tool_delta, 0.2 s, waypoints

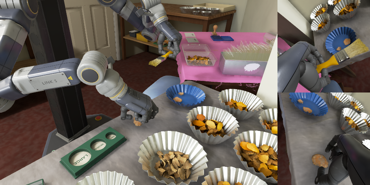R -6 397 496, -1 99 14, 100 1 1, 25, tips 16 19 107, 16 75 108, 7 44 70, -10 41 62, -21 40 56. L 115 284 759, -4 100 -5, -77 0 64, 4, tips 18 -33 106, 18 -59 108, 6 -45 62, -10 -43 56, -22 -42 51. Base. Camera 405, -1 51 86, 100 2 0

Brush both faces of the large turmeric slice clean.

R500501500500516499501t500499500i500501500m500499502r500500503l500499501 L541478521500491501496t501488494i502511494m500501501r500500500l501501501 B500500500
